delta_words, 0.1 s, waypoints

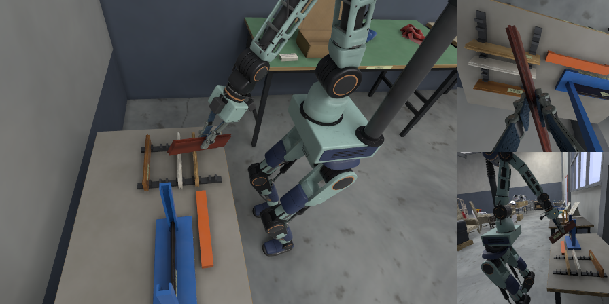R -33 598 555, -43 89 -15, 58 15 -80, 13. Base. Camera 838, 6 76 65, 100 -7 0

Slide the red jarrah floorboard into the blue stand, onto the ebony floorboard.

R left 11 up 36 near 45 tipnear 17 cw 29 tipright 5 close 13 B500500500
